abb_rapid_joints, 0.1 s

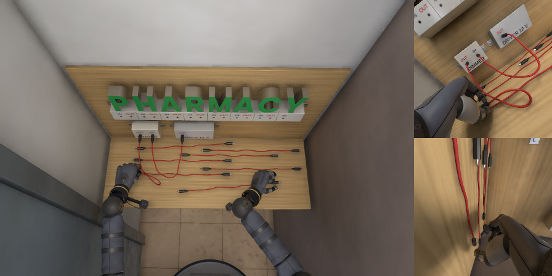R joints 13 13 -39 91 -46 -81 18, 533 -237 28, 12 -81 -57, 99 11 6, 17, tips 15 24 125, 16 69 125, 6 44 74, -10 40 66, -21 39 59. L joints 0 15 7 96 35 -39 -20, 566 301 26, 39 -11 -91, -91 9 -40, 2, tips 15 -34 124, 16 -58 126, 7 -44 66, -10 -42 58, -21 -41 53. Torso joints 801. Base. Camera 190 21 1287, 39 1 -92, 2 -100 0
T_ROB_R: MoveAbsJ [12.9,13.0,-39.0,91.0,-46.0,-80.6,18.0], vmax, fine, tool0;
T_ROB_R: g_MoveTo 17.2;
T_ROB_R: Set_thumb [14.6,24.1,124.5];
T_ROB_R: Set_index [15.6,69.3,125.4];
T_ROB_R: Set_middle [6.0,43.5,74.4];
T_ROB_R: Set_ring [-9.6,40.1,65.9];
T_ROB_R: Set_little [-21.1,39.5,59.2];
T_ROB_L: MoveAbsJ [-0.3,14.6,7.2,95.6,35.4,-38.7,-19.6], vmax, fine, tool0;
T_ROB_L: g_MoveTo 1.8;
T_ROB_L: Set_thumb [15.2,-34.1,124.1];
T_ROB_L: Set_index [16.2,-57.7,125.6];
T_ROB_L: Set_middle [6.7,-44.0,65.7];
T_ROB_L: Set_ring [-10.1,-41.7,58.4];
T_ROB_L: Set_little [-21.4,-40.6,52.9];
Set_torso [801.3];
Set_base [0.0,0.0,0.0];

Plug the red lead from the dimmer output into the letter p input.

T_ROB_R: Set_thumb [14.6,24.3,124.5];
T_ROB_R: Set_index [15.4,70.2,125.6];
T_ROB_R: Set_middle [5.9,43.5,74.4];
T_ROB_R: Set_ring [-9.6,40.2,65.2];
T_ROB_R: Set_little [-20.9,39.5,59.2];
T_ROB_L: MoveAbsJ [-0.6,14.9,7.7,97.4,35.0,-40.2,-18.8], vmax, fine, tool0;
T_ROB_L: g_MoveTo 0.0;
T_ROB_L: Set_thumb [15.2,-39.6,122.4];
T_ROB_L: Set_index [17.0,-52.0,124.0];
T_ROB_L: Set_middle [6.6,-43.9,66.3];
T_ROB_L: Set_ring [-10.2,-42.0,58.0];
T_ROB_L: Set_little [-20.9,-40.5,52.8];
